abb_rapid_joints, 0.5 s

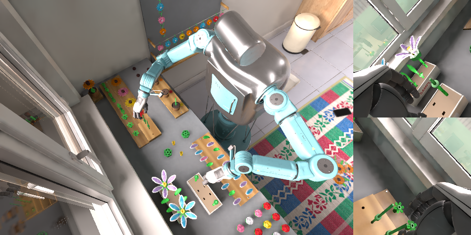R joints 45 37 -31 112 37 -83 25, 549 -212 145, 0 0 -100, 97 25 0, 27, tips 15 26 124, 24 68 126, 7 68 126. L joints 78 81 -71 128 63 -58 39, 470 312 203, 0 0 -100, -97 25 0, 28, tips 15 -25 124, 24 -68 126, 6 -68 125. Torso joints 228. Base. Camera 705 420 1248, -24 -40 -88, -82 57 -3
T_ROB_R: MoveAbsJ [44.7,37.0,-30.8,112.0,36.6,-83.4,25.0], vmax, fine, tool0;
T_ROB_R: g_MoveTo 27.4;
T_ROB_R: Set_thumb [15.3,25.8,124.1];
T_ROB_R: Set_index [23.7,68.1,125.7];
T_ROB_R: Set_middle [6.6,68.2,125.6];
T_ROB_L: MoveAbsJ [77.9,81.3,-71.0,128.4,62.6,-58.3,38.8], vmax, fine, tool0;
T_ROB_L: g_MoveTo 27.8;
T_ROB_L: Set_thumb [15.1,-25.4,124.5];
T_ROB_L: Set_index [23.8,-68.0,125.6];
T_ROB_L: Set_middle [6.3,-68.5,125.3];
Set_torso [228.3];
Set_base [0.0,0.0,0.0];

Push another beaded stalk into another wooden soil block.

T_ROB_R: MoveAbsJ [38.7,35.9,-32.9,106.1,31.8,-73.3,23.2], vmax, fine, tool0;
T_ROB_R: g_MoveTo 27.9;
T_ROB_R: Set_thumb [15.4,25.5,124.1];
T_ROB_R: Set_index [23.7,68.8,125.6];
T_ROB_R: Set_middle [6.6,68.4,125.8];
T_ROB_L: MoveAbsJ [78.0,81.3,-71.0,128.3,62.7,-58.3,38.8], vmax, fine, tool0;
T_ROB_L: g_MoveTo 27.6;
T_ROB_L: Set_thumb [15.1,-24.9,124.6];
T_ROB_L: Set_index [23.7,-68.1,125.5];
T_ROB_L: Set_middle [6.3,-68.3,125.2];
